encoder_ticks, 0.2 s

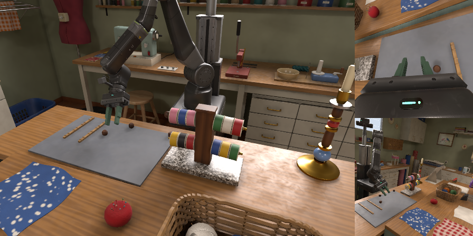R joints 44 35 98 71 41 90, 489 -251 90, 72 17 -67, -2 -96 -27, 36. Torso joints 406. Base. Camera 1212 255 570, -84 -27 -48, -31 95 0
2548,2445,3164,2853,2517,3072,36,406,0,0,2048

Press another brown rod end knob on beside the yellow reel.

2561,2450,3170,2867,2433,2954,36,406,0,0,2048
